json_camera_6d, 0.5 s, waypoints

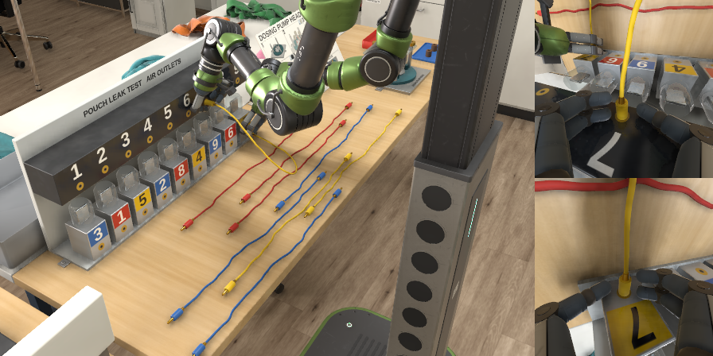R -57 -136 1811, -41 81 42, -38 27 -88, 30, tips 0 -24 130, 12 23 131, -12 22 130. L -160 -206 1612, -3 49 87, -59 70 -41, 30, tips 0 24 130, 12 -23 131, -12 -23 131. Base. Camera 971, -2 -81 -58
{"right": {"position": [-0.057, -0.136, 1.811], "rotation": [0.829, 0.522, -0.201, -0.382, 0.266, -0.885], "gripper": 0.030, "thumb": [0.000, -0.024, 0.130], "index": [0.012, 0.023, 0.131], "middle": [-0.012, 0.022, 0.130]}, "left": {"position": [-0.160, -0.206, 1.612], "rotation": [0.810, 0.521, -0.269, -0.586, 0.697, -0.414], "gripper": 0.030, "thumb": [0.000, 0.024, 0.130], "index": [0.012, -0.023, 0.131], "middle": [-0.012, -0.023, 0.131]}, "base": [0.000, 0.000, 0.000]}

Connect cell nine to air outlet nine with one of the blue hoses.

{"right": {"position": [-0.046, -0.149, 1.801], "rotation": [0.829, 0.521, -0.201, -0.382, 0.266, -0.885], "gripper": 0.028, "thumb": [0.000, -0.023, 0.130], "index": [0.012, 0.022, 0.130], "middle": [-0.012, 0.023, 0.130]}, "left": {"position": [-0.155, -0.213, 1.595], "rotation": [0.810, 0.521, -0.269, -0.586, 0.697, -0.413], "gripper": 0.028, "thumb": [0.000, 0.023, 0.130], "index": [0.012, -0.022, 0.130], "middle": [-0.012, -0.022, 0.131]}, "base": [0.000, 0.000, 0.000]}
